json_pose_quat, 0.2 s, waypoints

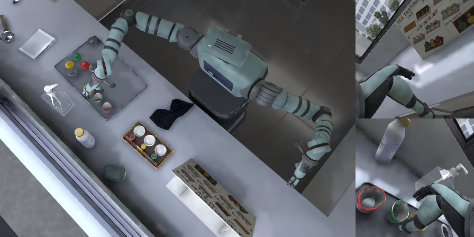R 595 -418 87, 0 0 -100, 94 -35 0, 64, tips 13 1 104, 18 78 106, 3 78 105. L 253 563 145, 0 0 -100, -94 -34 0, 81, tips 13 10 103, 18 -89 104, 3 -89 105. Base. Camera 781 306 1479, -26 -22 -94, -68 73 2
{"right": {"position": [0.595, -0.418, 0.087], "rotation": [0.002, 0.821, 0.571, 0.001], "gripper": 0.064, "thumb": [0.013, 0.001, 0.104], "index": [0.018, 0.078, 0.106], "middle": [0.003, 0.078, 0.105]}, "left": {"position": [0.253, 0.563, 0.145], "rotation": [0.001, 0.818, -0.575, 0.003], "gripper": 0.081, "thumb": [0.013, 0.010, 0.103], "index": [0.018, -0.089, 0.104], "middle": [0.003, -0.089, 0.105]}, "base": [0.000, 0.000, 0.000]}

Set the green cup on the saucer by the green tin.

{"right": {"position": [0.599, -0.408, 0.070], "rotation": [0.002, 0.821, 0.570, 0.001], "index": [0.018, 0.077, 0.106], "middle": [0.003, 0.077, 0.105]}, "left": {"position": [0.253, 0.562, 0.145]}}
